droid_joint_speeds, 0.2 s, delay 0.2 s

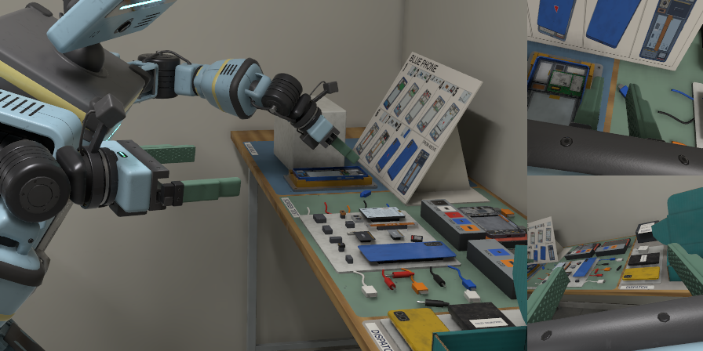R joints 15 48 68 138 -73 63 -5, 373 -396 297, 85 52 -7, 52 -85 -8, 110. L joints 112 79 -83 108 -131 54 54, 606 479 85, 74 15 -66, 20 -98 0, 26. Torso joints 337. Base. Camera 471 -1390 585, -3 96 -28, 100 3 1

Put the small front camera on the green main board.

[0.00, 0.00, 0.00, 0.00, 0.00, 0.00, 0.00, 0.00, -0.10, -0.37, 0.11, 0.36, -0.30, 0.59, 0.58, 0.76, 0.001, 0.000, 0.000, 0.00]
